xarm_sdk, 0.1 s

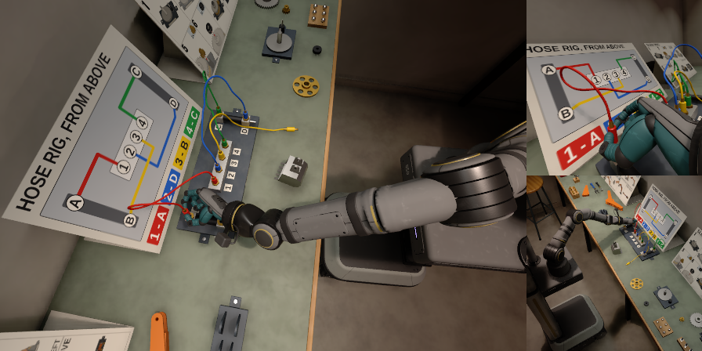R 724 132 892, 80 31 -51, 42 -90 12, 4, tips 17 27 90, 15 48 92, 6 38 52. Base. Camera 538 267 1476, 2 -38 -92, -100 -9 1
arm.set_servo_cartesian([723.7, 132.1, 892.2, 166.6, -58.5, 36.5])
arm.set_gripper_position(39)
arm.move_thumb(16.6, 26.7, 90.5)
arm.move_index(15.4, 47.6, 91.5)
arm.move_middle(5.5, 38.4, 52.2)
base.move(0.0, 0.0, 0.0)

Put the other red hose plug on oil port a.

arm.set_servo_cartesian([723.6, 131.5, 886.4, 161.4, -57.2, 40.9])
arm.set_gripper_position(0)
arm.move_thumb(17.3, 32.2, 88.1)
arm.move_index(16.2, 42.9, 89.2)
arm.move_middle(5.5, 38.4, 52.1)
